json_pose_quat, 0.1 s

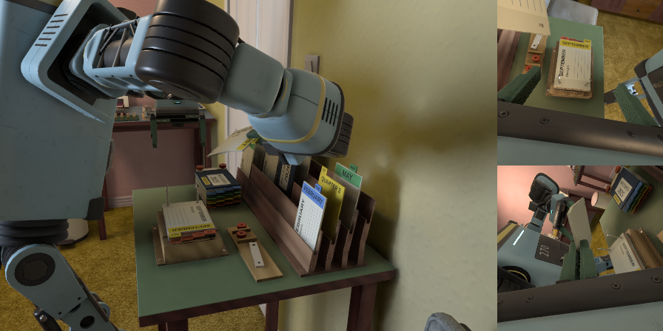R 294 -383 279, 8 97 -22, 46 -23 -86, 3. L 256 -144 225, -38 -64 -67, -86 51 0, 110. Base. Camera -246 -952 470, 64 70 -31, 74 -67 2
{"right": {"position": [0.294, -0.383, 0.279], "rotation": [0.600, -0.764, -0.160, -0.176], "gripper": 0.003}, "left": {"position": [0.256, -0.144, 0.225], "rotation": [0.356, 0.452, -0.793, 0.200], "gripper": 0.110}, "base": [0.000, 0.000, 0.000]}

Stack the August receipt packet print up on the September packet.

{"right": {"position": [0.269, -0.377, 0.264], "rotation": [0.644, -0.736, -0.098, -0.183], "gripper": 0.000}, "left": {"rotation": [0.356, 0.452, -0.793, 0.201]}}
